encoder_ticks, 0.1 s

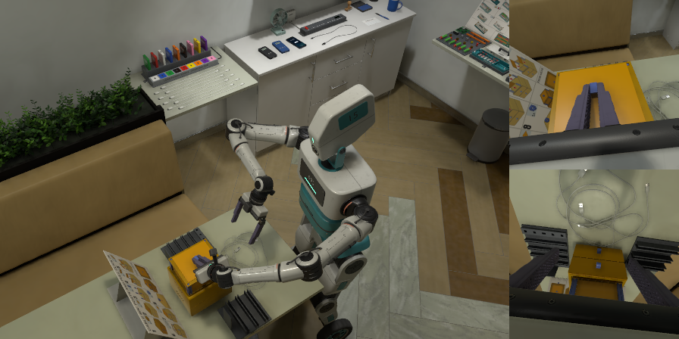R joints 98 28 -100 124 -111 79 88, 422 -53 221, 38 8 -92, -19 98 0, 128. L joints 94 24 -116 54 -15 48 -82, 654 32 249, 19 -80 -57, -98 -22 -1, 13. Torso joints 394. Base. Camera 886 1101 1906, -28 -63 -72, -92 39 2
3165,2366,910,3459,788,2950,3050,128,3115,2321,733,2664,1882,2594,1113,13,394,0,0,2048

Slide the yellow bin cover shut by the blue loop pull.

3165,2367,910,3457,788,2949,3048,128,3109,2316,734,2664,1880,2585,1111,0,394,0,0,2048
